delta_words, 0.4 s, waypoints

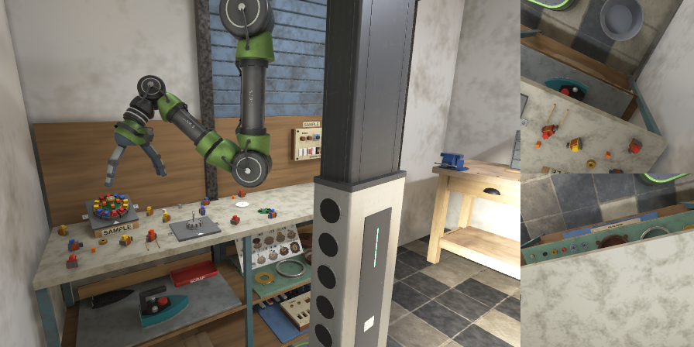R 430 184 1320, 0 100 0, -93 0 -38, 126, tips 0 -75 146, 12 74 147, -12 74 147. L -345 184 754, 0 100 0, -64 0 -77, 126, tips 0 75 145, 12 -74 147, -12 -74 147. Base. Camera 519, 0 23 97, 100 1 0

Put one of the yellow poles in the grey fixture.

R right 0i500500500m500500500 L right 0 tipaway 0 B504501497
